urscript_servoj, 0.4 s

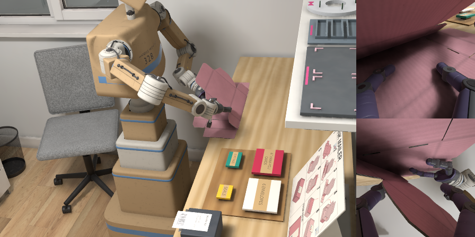R joints 90 41 -126 92 1 34 -13, 416 -98 68, -1 88 -47, -98 8 17, 85, tips 0 -51 146, 0 50 146. L joints 27 25 -92 107 45 -30 114, 398 3 11, 79 -55 -28, -57 -82 0, 70, tips 0 44 146, 0 -43 147. Torso joints 454. Base. Camera 845 -1853 1140, -29 80 -53, 96 27 -11
servoj([1.5713, 0.7211, -2.2011, 1.5997, 0.0199, 0.5866, -0.2320]) # right
rq_move(83) # right
set_thumb([0.000, -0.051, 0.146]) # right
set_index([0.000, 0.050, 0.146]) # right
servoj([0.4788, 0.4312, -1.6040, 1.8591, 0.7889, -0.5190, 1.9969]) # left
rq_move(113) # left
set_thumb([0.000, 0.044, 0.146]) # left
set_index([0.000, -0.043, 0.147]) # left
set_torso([0.454])
set_base([0.000, 0.000, 0.0000])

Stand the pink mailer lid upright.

servoj([1.5084, 0.6746, -2.0145, 1.4006, -0.0445, 0.7365, 0.1856]) # right
rq_move(118) # right
set_thumb([0.000, -0.052, 0.146]) # right
set_index([0.000, 0.031, 0.146]) # right
servoj([0.4796, 0.4314, -1.6040, 1.8577, 0.7874, -0.5188, 1.9992]) # left
rq_move(99) # left
set_thumb([0.000, 0.047, 0.145]) # left
set_index([0.000, -0.047, 0.146]) # left
set_base([0.000, 0.000, 0.0003])
